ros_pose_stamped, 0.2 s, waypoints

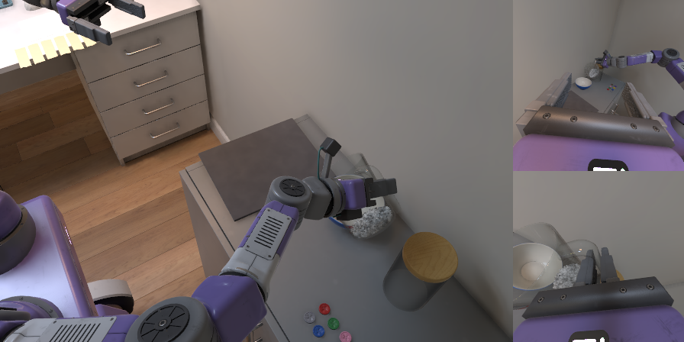R 725 -229 1060, 94 -11 -32, 18 -65 74, 13. L 429 276 1217, 51 -86 -7, -86 -51 3, 94. Camera 289 -500 1723, 30 52 -80, 86 -50 0
right_pose: {position: {x: 0.7251, y: -0.2291, z: 1.0596}, orientation: {x: 0.753, y: 0.307, z: 0.508, w: 0.282}}
right_gripper: {position: 0.0134}
left_pose: {position: {x: 0.4293, y: 0.2765, z: 1.2169}, orientation: {x: 0.641, y: -0.353, z: 0.589, w: 0.344}}
left_gripper: {position: 0.0940}

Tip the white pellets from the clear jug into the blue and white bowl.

right_pose: {position: {x: 0.7538, y: -0.2267, z: 1.0660}, orientation: {x: 0.722, y: 0.337, z: 0.499, w: 0.341}}
right_gripper: {position: 0.0003}
left_pose: {position: {x: 0.4290, y: 0.2765, z: 1.2170}, orientation: {x: 0.640, y: -0.353, z: 0.589, w: 0.344}}
